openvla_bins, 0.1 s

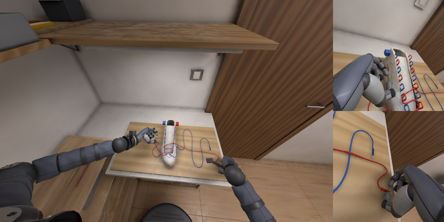R 318 331 651, 0 71 70, 55 -59 59, 5, tips 17 33 107, 18 62 108, 6 44 74, -10 40 66, -22 39 59. L -52 160 669, 85 39 35, -1 68 -73, 5, tips 17 -33 106, 18 -61 108, 7 -44 74, -10 -40 66, -22 -39 59. Base. Camera 1560, 0 -71 -70

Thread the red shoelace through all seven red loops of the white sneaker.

128 128 128 128 128 128 0 128 130 128 128 126 128 128 128 128 128 128 128 128 128 128 128 128 128 128 128 128 14 128 128 128 128 128 128 128 128 128 128 128 128 128 128 128 128 128 128
